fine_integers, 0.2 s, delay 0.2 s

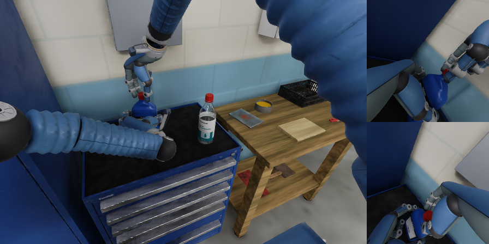R 858 -160 1186, -1 -2 -100, 93 36 -2, 48, tips 26 38 198, 42 111 200, 11 112 200, -18 64 101. L 859 -161 1066, 84 -45 -31, -47 -88 0, 108, tips 26 -8 198, 41 -142 200, 11 -141 200, -19 -69 90. Camera 106 -37 1563, 75 -32 -58, -39 -92 0
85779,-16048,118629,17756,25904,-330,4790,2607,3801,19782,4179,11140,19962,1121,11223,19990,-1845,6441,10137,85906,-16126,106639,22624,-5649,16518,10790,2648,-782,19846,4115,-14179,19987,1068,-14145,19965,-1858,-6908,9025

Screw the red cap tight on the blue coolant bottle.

85899,-16073,118775,8548,30258,-17,4853,2621,3759,19785,4178,11131,19937,1118,11186,19990,-1847,6489,10550,85860,-16106,106741,22604,-5644,16544,9313,2838,-2980,19847,4058,-13243,20015,1082,-12911,19856,-1855,-6871,9023
